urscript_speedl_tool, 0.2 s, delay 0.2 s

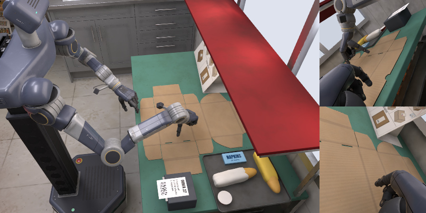R 108 939 778, 0 100 0, 57 0 82, 72, tips 15 -12 123, 16 106 124, 6 43 74, -10 40 67, -22 39 60. L -160 940 889, 28 94 -20, -77 34 54, 50, tips 15 0 124, 15 -87 121, 6 -43 74, -10 -40 66, -22 -38 60. Base. Camera 982, -1 72 70, 100 1 0

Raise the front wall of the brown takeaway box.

speedl(in_tool([-0.002, 0.001, 0.018, 0.00, 0.00, 0.00]), a=5) # right
rq_move(64) # right
set_thumb([0.000, 0.000, 0.000]) # right
set_index([0.000, 0.000, 0.000]) # right
set_middle([0.000, 0.000, 0.000]) # right
set_ring([0.000, 0.000, 0.000]) # right
set_little([0.000, 0.000, 0.000]) # right
speedl(in_tool([0.002, -0.001, 0.000, 0.00, 0.00, 0.00]), a=5) # left
rq_move(173) # left
set_thumb([0.001, -0.032, 0.012]) # left
set_index([0.003, 0.028, -0.003]) # left
set_middle([0.000, 0.000, -0.005]) # left
set_ring([0.000, 0.001, -0.010]) # left
set_little([0.001, -0.005, -0.007]) # left
set_base([0.000, 0.000, 0.00])
